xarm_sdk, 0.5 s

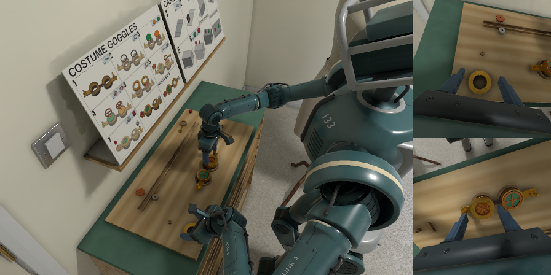R 465 -51 75, 0 -1 -100, 3 100 -1, 67. L 410 243 61, 64 -9 -76, -14 -99 0, 75. Base. Camera 196 625 911, 27 -65 -71, -92 -39 0
right.set_servo_cartesian([464.6, -51.4, 74.7, -179.6, -0.1, 178.1])
right.set_gripper_position(514)
left.set_servo_cartesian([409.9, 242.7, 61.5, -179.9, -40.6, -8.0])
left.set_gripper_position(583)
base.move(0.0, 0.0, 0.0)

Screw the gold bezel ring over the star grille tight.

right.set_servo_cartesian([464.8, -51.6, 75.5, -179.9, -0.1, 239.2])
left.set_servo_cartesian([409.9, 242.6, 62.0, -179.7, -40.5, -8.1])
base.move(-0.1, 0.0, 0.0)
